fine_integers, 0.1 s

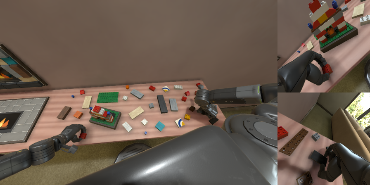R 175 -548 19, 0 0 -100, -52 -86 0, 15, tips 17 26 107, 17 68 107, 6 45 63, -10 43 56, -22 42 50. L 312 250 26, 0 0 -100, -90 43 0, 26, tips 15 -25 124, 24 -67 125, 6 -66 125, -10 -43 56, -22 -41 51. Base. Head -20 54. Camera 59 -26 664, 55 -20 -81, -34 -94 0
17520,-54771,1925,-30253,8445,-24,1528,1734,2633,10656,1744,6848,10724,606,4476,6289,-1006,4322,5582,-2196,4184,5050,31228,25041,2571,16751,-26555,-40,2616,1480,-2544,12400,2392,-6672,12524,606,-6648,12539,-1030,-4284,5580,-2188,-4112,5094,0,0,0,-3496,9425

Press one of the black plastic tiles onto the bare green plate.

17680,-54576,2537,-30282,8311,-28,53,1798,3710,10198,1922,5765,10263,608,4483,6288,-1018,4346,5573,-2156,4186,5040,31235,25037,2569,16752,-26558,-37,1132,1701,-4579,11784,2262,-5775,12256,533,-5573,12100,-1052,-4315,5565,-2129,-4070,5133,-5,-11,1,-3496,9425
